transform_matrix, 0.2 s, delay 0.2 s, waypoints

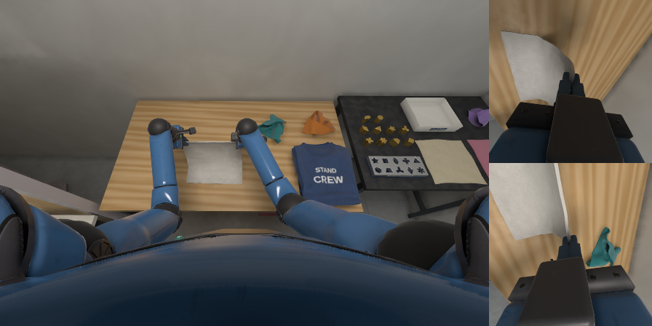R 591 26 986, 34 15 -93, 94 1 35, 3. L 590 284 987, 35 -9 -93, 94 1 35, 7. Base. Head 0 63. Camera 94 0 1743, 45 0 -89, 0 -100 0
right matrix: -0.065 0.936 0.345 0.591 0.989 0.014 0.149 0.026 0.134 0.350 -0.927 0.986; gripper: 0.003
left matrix: 0.027 0.937 0.349 0.590 0.996 0.006 -0.093 0.284 -0.089 0.350 -0.932 0.987; gripper: 0.007
base: 0.000 0.000 0.000
head: 0.001 1.098

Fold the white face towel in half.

right matrix: -0.071 0.916 0.396 0.611 0.989 0.014 0.147 0.026 0.129 0.402 -0.907 0.975; gripper: 0.000
left matrix: 0.031 0.913 0.406 0.610 0.995 0.008 -0.095 0.284 -0.091 0.407 -0.909 0.976; gripper: 0.005
head: 0.005 1.099
